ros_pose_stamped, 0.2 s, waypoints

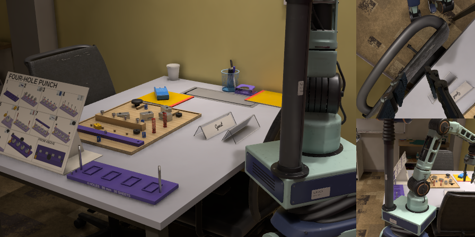R 426 -200 320, -1 0 -100, 0 100 0, 42. Base. Camera -1064 740 762, 89 -30 -34, -33 -95 -2
pose: {position: {x: 0.4259, y: -0.1998, z: 0.3198}, orientation: {x: 0.000, y: -1.000, z: 0.002, w: 0.003}}
gripper: {position: 0.0420}
base: {forward: 0.0000, left: 0.0000, turn_left: 0.000}

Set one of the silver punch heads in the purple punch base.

pose: {position: {x: 0.4246, y: -0.1988, z: 0.3193}, orientation: {x: 0.000, y: -1.000, z: 0.000, w: 0.000}}
base: {forward: 0.0084, left: -0.0085, turn_left: 0.025}
